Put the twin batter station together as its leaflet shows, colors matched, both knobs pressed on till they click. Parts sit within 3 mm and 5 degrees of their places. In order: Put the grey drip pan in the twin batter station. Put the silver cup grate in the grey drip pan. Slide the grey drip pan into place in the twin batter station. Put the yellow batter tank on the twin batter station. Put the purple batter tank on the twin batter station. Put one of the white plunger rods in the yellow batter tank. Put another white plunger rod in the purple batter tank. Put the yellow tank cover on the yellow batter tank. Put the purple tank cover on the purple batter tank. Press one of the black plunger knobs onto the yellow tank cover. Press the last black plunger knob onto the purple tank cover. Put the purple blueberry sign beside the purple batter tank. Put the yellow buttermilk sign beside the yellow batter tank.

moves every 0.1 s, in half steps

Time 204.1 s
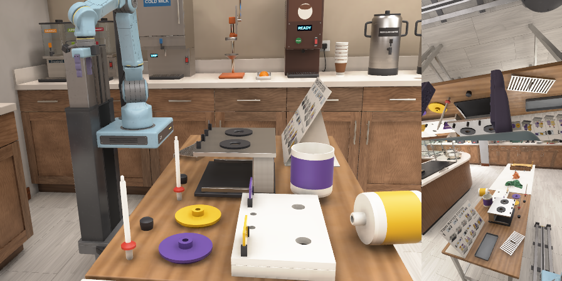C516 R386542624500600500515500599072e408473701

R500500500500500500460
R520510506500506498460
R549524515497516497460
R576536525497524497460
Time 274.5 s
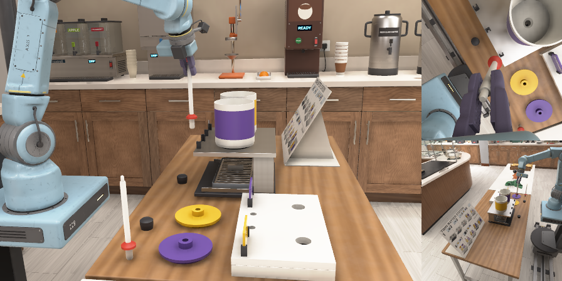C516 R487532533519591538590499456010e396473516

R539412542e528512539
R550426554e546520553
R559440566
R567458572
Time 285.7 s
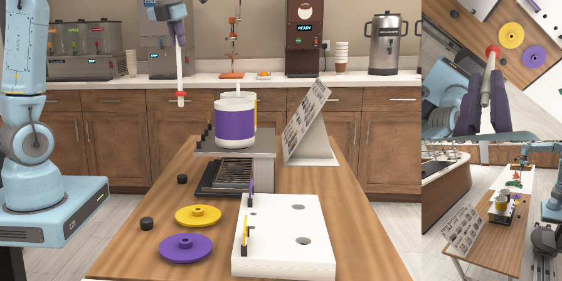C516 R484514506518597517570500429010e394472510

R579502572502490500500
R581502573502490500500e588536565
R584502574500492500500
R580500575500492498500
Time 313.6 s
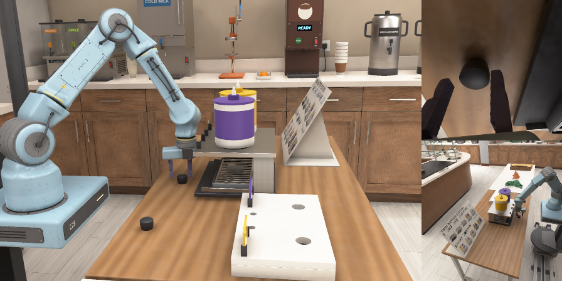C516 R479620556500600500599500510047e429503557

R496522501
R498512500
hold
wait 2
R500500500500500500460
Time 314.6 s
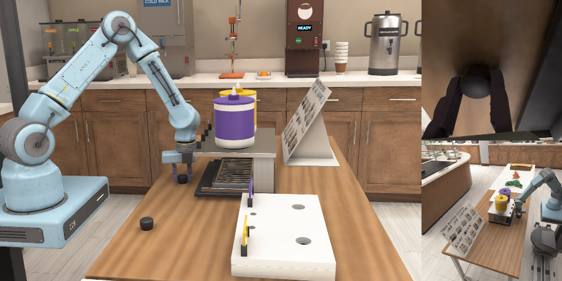C516 R478622556500600500599500511033e431505558

hold
R500486500500502500500
R502458500500504500500
R506430501500512500500
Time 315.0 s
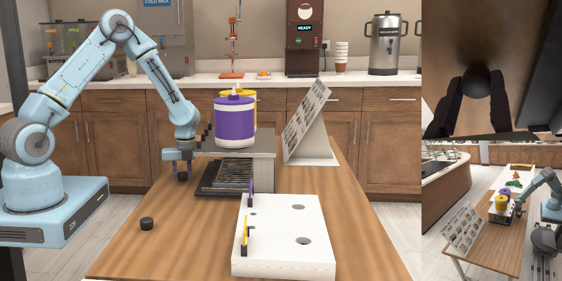C516 R479618556500600500600500509032e428502557

R511410503500524500500
R516402506500534500500
R518396506500538500500
R520398506500536500500
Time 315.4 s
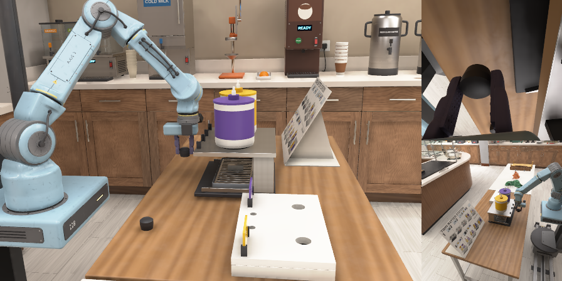C516 R481597557500600500599500486032e418495556

R520396506500536500500e464478496
R518398506500538500500
R518398506500538500500
R519396504500538500500
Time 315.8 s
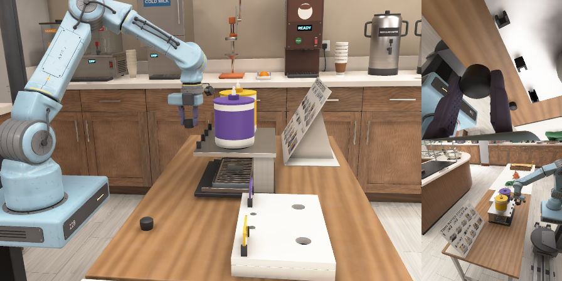C516 R485577558501600500593500463032e411490554

R520396506500536502500
R523404509500536502500
R529410509498538500500
R537422510498538500500
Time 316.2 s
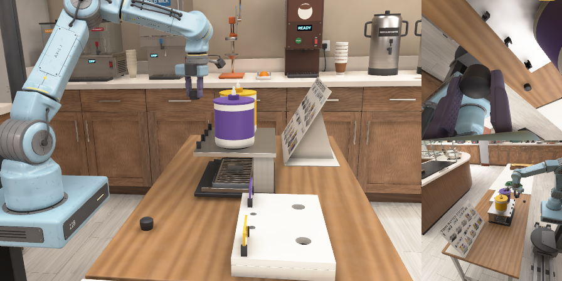C516 R490553560500600500576500436032e410489552

R546434514500538500500
R557448515500536500500
R564460518500536500500
R573470520500536500500
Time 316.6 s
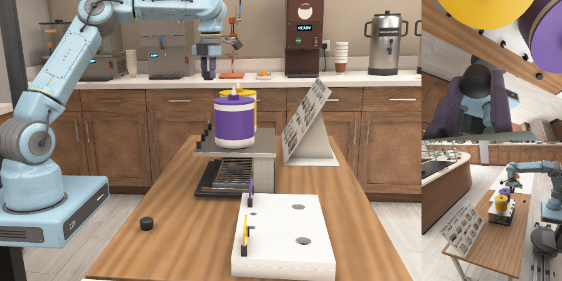C516 R501540563500600500555500417032e420495554

R579482520500534500500
R577494521500532500500
R568500519500528500500
R555504514502520500500
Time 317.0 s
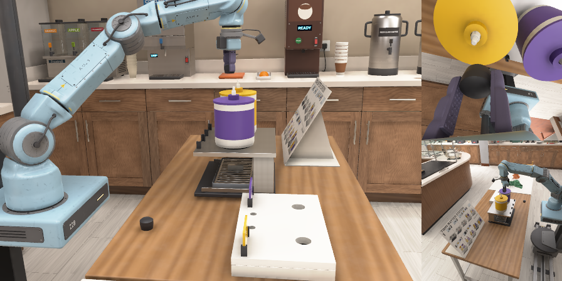C516 R517537567500600499534499406032e440509553

R539504509502512500500
R522504505500508500500
R511504502
hold
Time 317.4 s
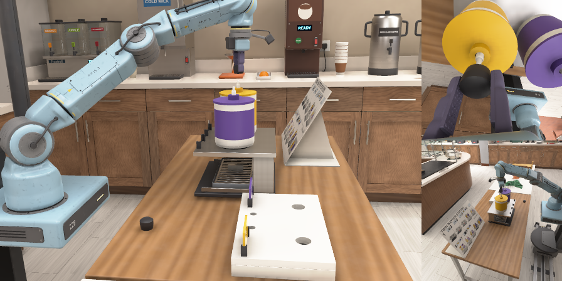C516 R522537569500600500527500404032e449515549

R500500500
hold
R498508500
R498522500502500500500
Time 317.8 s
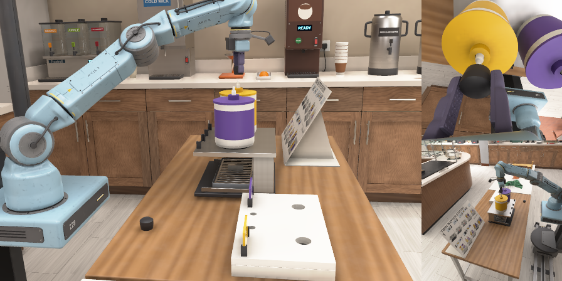C516 R522539569500600500527500404032e448515549

R497530503
R499528502
R500522500
R500516500
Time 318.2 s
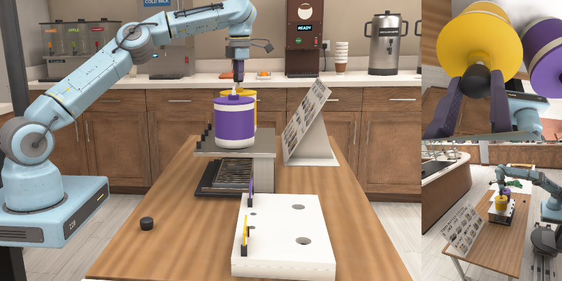C516 R522544569500600500527500404032e444514553

R500510500
hold
R500502500
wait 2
R500504500
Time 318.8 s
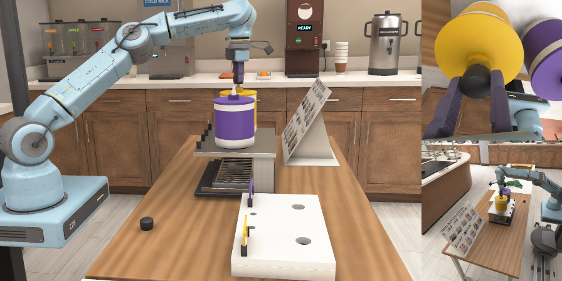C516 R522545569500600501527501404032e444514554

R500510500
R500516500
R502520500
R502524500
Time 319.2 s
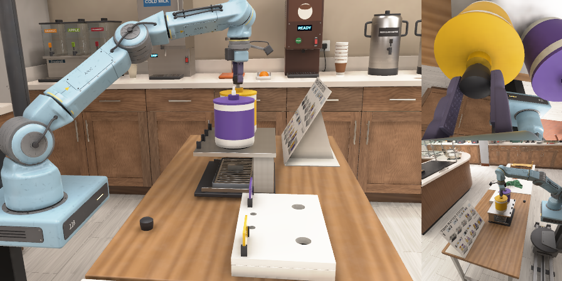C516 R521546569500600501527501404032e443513554

R502526501
hold
R504524501
R504512499
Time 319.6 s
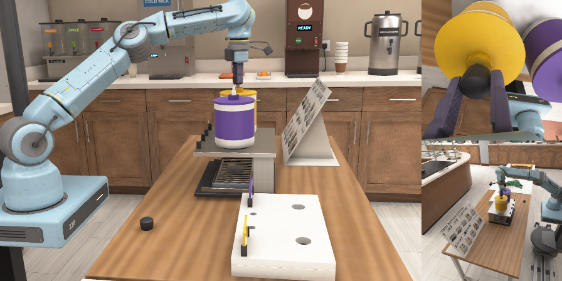C516 R521546569501600502527502404032e443513554

R504500499
R502488500
R500476500
R500474498
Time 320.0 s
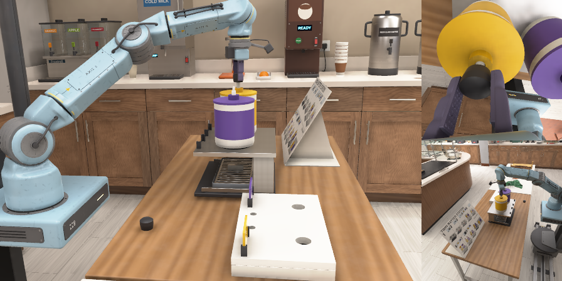C516 R521543569500600501527501404032e444514553

R501482498
hold
hold
R500500500
hold
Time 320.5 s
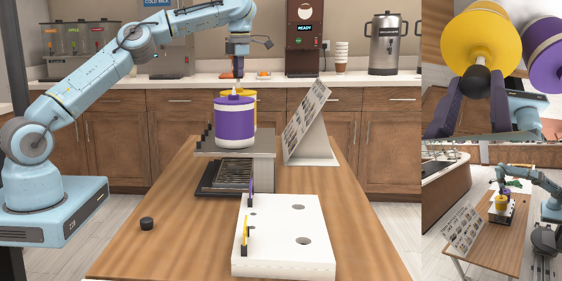C516 R522541569500600501527501404032e445514552

hold
R500510498
R500518498
R500520500
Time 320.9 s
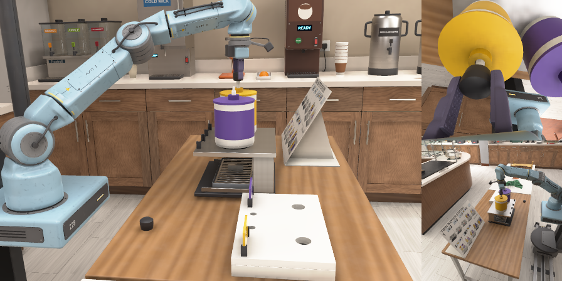C516 R521544569500600501527501404032e444514553

R500516500
hold
hold
hold
R502500500498500500515
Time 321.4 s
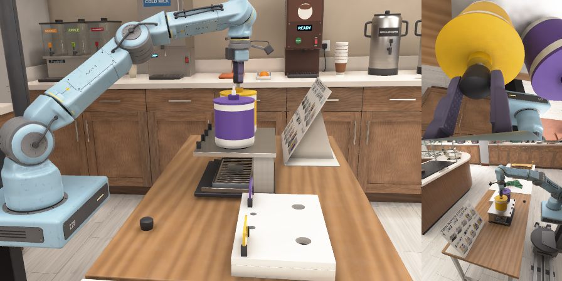C516 R522545569500600501527501404032e444514554

hold
hold
hold
hold
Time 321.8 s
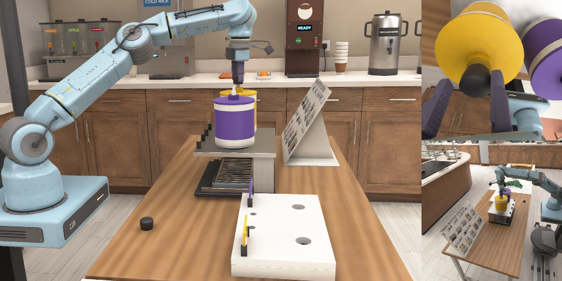C516 R522545569499600500527500404047e444514553

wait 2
R500500498
R499484494
R498452490
R487446480500498500500
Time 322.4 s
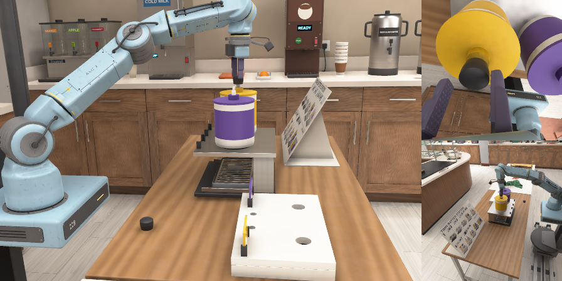C516 R521540568500600500527500404047e445513551

R470472468500494500500
R458492461500492500500
R452498454500492500500
R443500442500492500500e427444503
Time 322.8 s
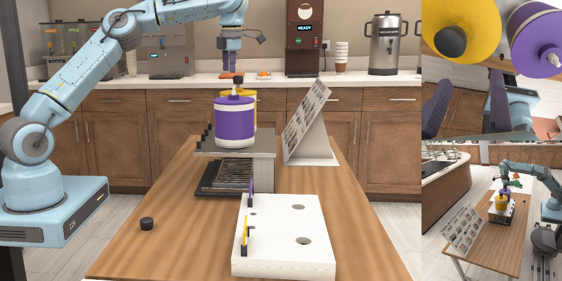C516 R514537559500600500532500405047e434503552

R430500432500490500500
R423500426500488500500
R422500422500488500500
R422498422498488500500
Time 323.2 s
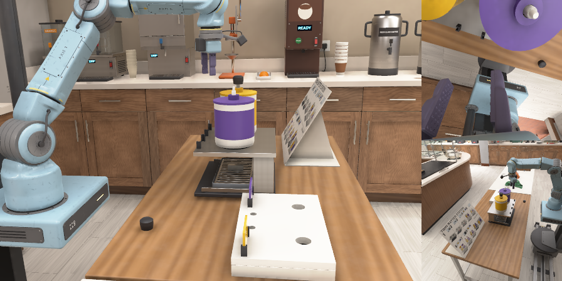C516 R498537544500600501540501408047e416489547

R422498422498488500500
R422498422500488500500
R424500424500486500500
R433514428499486502500
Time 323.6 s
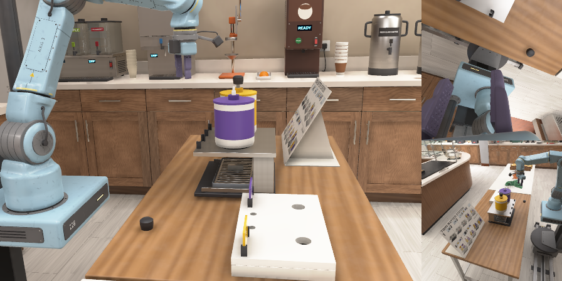C516 R483537529501600501547501412047e400478534

R447532433499484502500
R465558441498486500500
R478578444500488500500
R483588446500488500500
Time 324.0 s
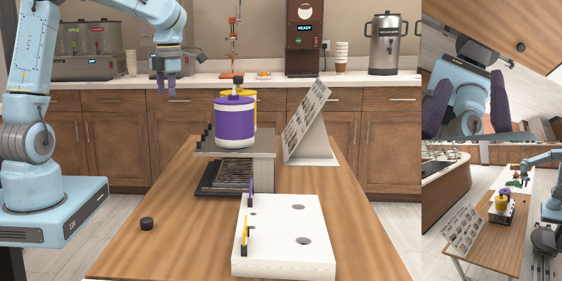C516 R472549513500600500558500419047e395474524

R484592444500488500500
R483592445500488500500
R484592444500488500500
R483590445500488500500
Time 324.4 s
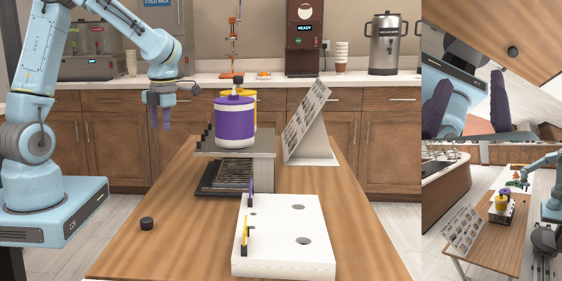C516 R469570501500600501565501424047e404477526

R483592445500488498500
R483592446500488498500
R483590445498488500500
R485588446498488500500
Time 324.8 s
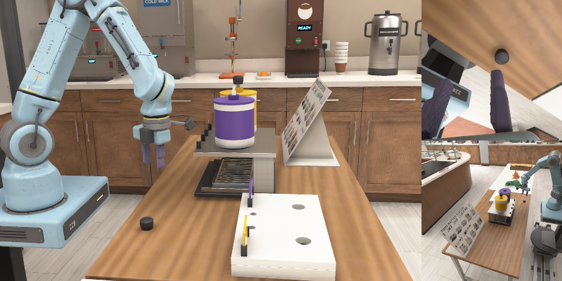C516 R466588490500600500571500430047e419482524

R483586448500488500500
R485576454500490500500
R487560464500492500500
R492542475500494500500
